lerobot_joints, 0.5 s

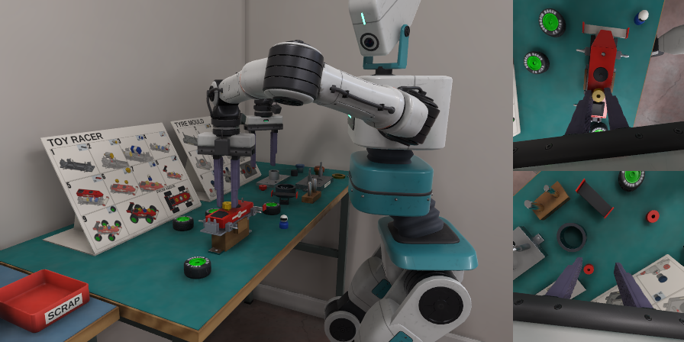R joints 108 56 -102 112 -80 89 -65, 420 -251 118, 0 0 -100, 87 50 0, 63. L joints 112 43 -109 106 104 -82 -33, 442 194 111, 0 0 -100, -100 4 0, 24. Torso joints 300. Base. Camera 230 1056 392, 16 -96 -22, -99 -16 1
{"right_j1.pos": 107.7, "right_j2.pos": 55.5, "right_j3.pos": -102.0, "right_j4.pos": 112.1, "right_j5.pos": -79.9, "right_j6.pos": 89.0, "right_j7.pos": -64.6, "right_grip.pos": 49, "left_j1.pos": 111.6, "left_j2.pos": 43.5, "left_j3.pos": -109.2, "left_j4.pos": 106.2, "left_j5.pos": 104.1, "left_j6.pos": -82.0, "left_j7.pos": -33.2, "left_grip.pos": 19, "t1.pos": 300.4, "forward.pos": 0.0, "left.pos": 0.0, "turn_left.pos": 0.0}

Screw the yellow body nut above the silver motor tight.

{"right_j1.pos": 107.7, "right_j2.pos": 55.5, "right_j3.pos": -102.0, "right_j4.pos": 112.1, "right_j5.pos": -79.9, "right_j6.pos": 89.0, "right_j7.pos": -64.6, "right_grip.pos": 49, "left_j1.pos": 108.5, "left_j2.pos": 44.1, "left_j3.pos": -105.2, "left_j4.pos": 106.4, "left_j5.pos": 102.0, "left_j6.pos": -84.4, "left_j7.pos": -93.8, "left_grip.pos": 17, "t1.pos": 300.6, "forward.pos": 0.0, "left.pos": 0.0, "turn_left.pos": 0.0}
